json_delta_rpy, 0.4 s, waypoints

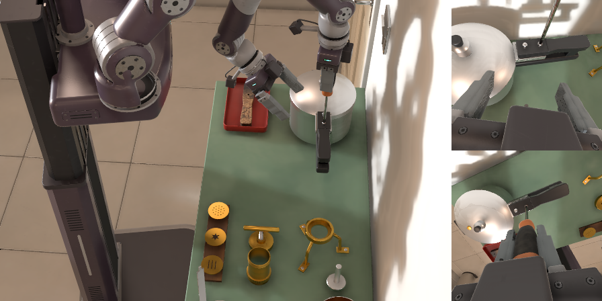R 510 -72 295, 0 0 -100, -36 -93 0, 30. L 434 -12 176, 65 -35 -67, -47 -88 -1, 93. Base. Camera 185 -1315 1534, 4 65 -76, 100 -9 -2

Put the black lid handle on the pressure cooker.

{"right": {"position": {"x": 1.5, "y": 1.1, "z": -1.0}, "rotation": {"roll": 0.3, "pitch": -0.2, "yaw": -54.6}, "grip": 0.22}, "left": {"position": {"x": 0.4, "y": 0.0, "z": -0.1}}, "base": {"forward": 0.1, "left": 0.0, "turn_left": 0.0}}
